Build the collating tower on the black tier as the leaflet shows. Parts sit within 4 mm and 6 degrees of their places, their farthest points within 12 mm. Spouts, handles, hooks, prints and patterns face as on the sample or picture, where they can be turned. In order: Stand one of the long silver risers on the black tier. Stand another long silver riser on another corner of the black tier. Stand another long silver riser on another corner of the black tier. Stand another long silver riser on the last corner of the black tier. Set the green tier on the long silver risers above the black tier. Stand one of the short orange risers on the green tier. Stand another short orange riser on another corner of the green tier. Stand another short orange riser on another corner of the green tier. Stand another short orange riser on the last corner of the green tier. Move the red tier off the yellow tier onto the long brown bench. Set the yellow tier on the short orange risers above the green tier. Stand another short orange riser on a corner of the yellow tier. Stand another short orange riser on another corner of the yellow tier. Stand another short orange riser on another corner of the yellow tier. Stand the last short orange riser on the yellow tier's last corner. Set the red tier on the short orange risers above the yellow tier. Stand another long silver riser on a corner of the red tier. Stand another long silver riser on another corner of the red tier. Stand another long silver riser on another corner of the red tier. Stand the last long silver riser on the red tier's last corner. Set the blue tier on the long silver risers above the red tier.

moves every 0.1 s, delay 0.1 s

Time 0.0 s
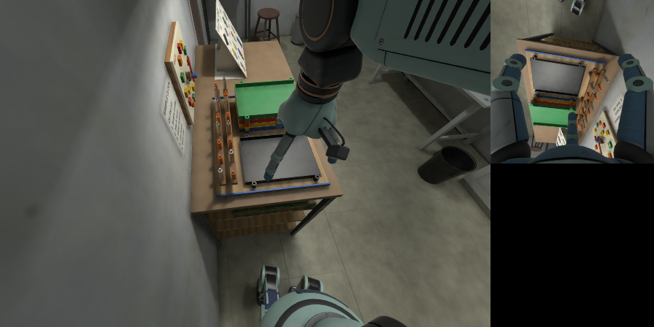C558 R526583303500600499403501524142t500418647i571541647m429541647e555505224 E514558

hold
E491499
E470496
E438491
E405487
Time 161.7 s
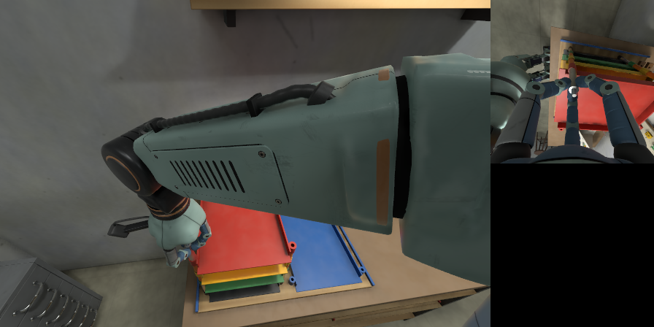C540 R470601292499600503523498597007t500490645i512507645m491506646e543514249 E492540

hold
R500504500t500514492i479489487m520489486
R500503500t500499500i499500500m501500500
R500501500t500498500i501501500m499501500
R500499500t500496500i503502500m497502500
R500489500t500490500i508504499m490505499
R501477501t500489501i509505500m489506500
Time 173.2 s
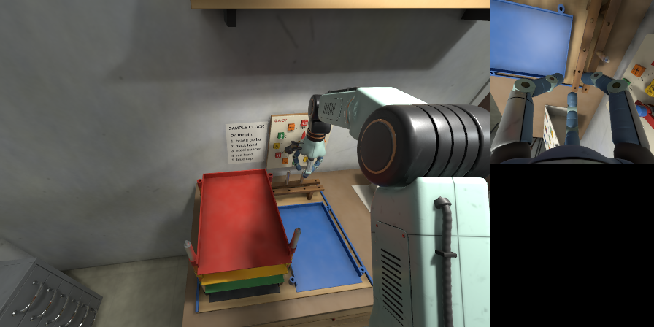C540 R559626382500600500523500597033t500476646i521513647m479512646e554541298 E492540

R515523543
R511522532
R506518518
R502510507
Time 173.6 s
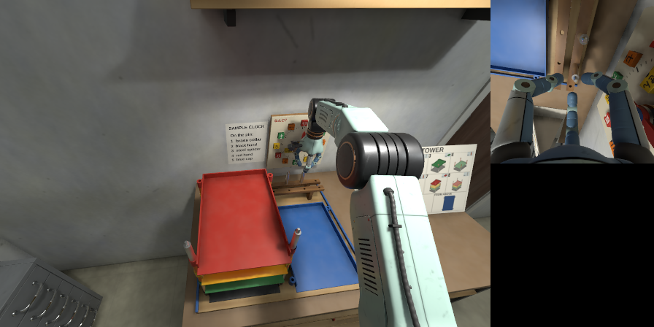C540 R564635395500600499523501597033t500476646i521513647m479512646e556557310 E492540

R501504502
hold
R500500500
hold
hold
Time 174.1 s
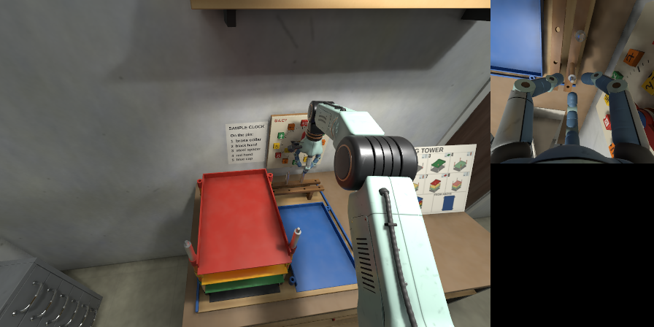C540 R564636396500600500523500597033t500476646i521513647m479512646e557558311 E492540

R500509500t500504500i495497499m504497500
R500518499
R500521499t500504500i495497500m504497500
R500518500t500504500i496497500m504498500
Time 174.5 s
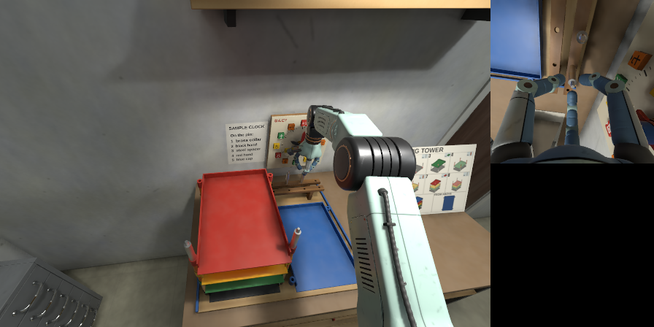C540 R564642396500600500523500597024t500480646i517510646m483510647e557559312 E492540

R500512500t500504500i496497500m504498500
Rt500504500i496497500m504498500
Rt500504500i496498500m504498500
Rt500504500i496498500m505497500
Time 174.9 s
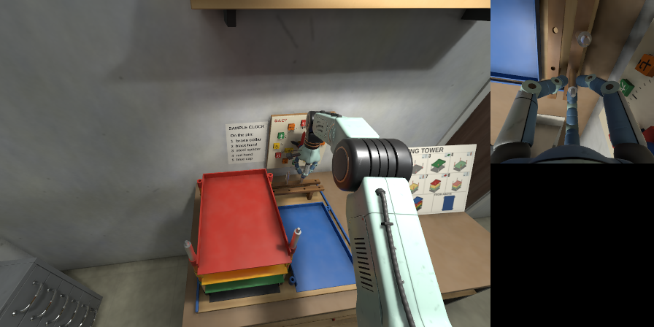C540 R564645396500600500523500597014t500485646i513507647m487507647e557560312 E492540

Rt500504500i495497500m505497500
R500498500t500505498i492496496m508496496
R499489500t500516490i478487484m522487484
R497478499t500527481i467481469m533481469
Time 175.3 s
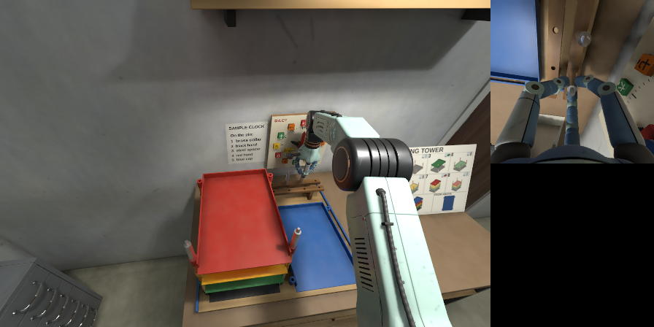C540 R564643396500600500523500597009t500487646i511506647m489506647e557559312 E492540

R489469491t500529479i464480465m536480465
R479464482i465480467m535480467
R471462476
R468463475
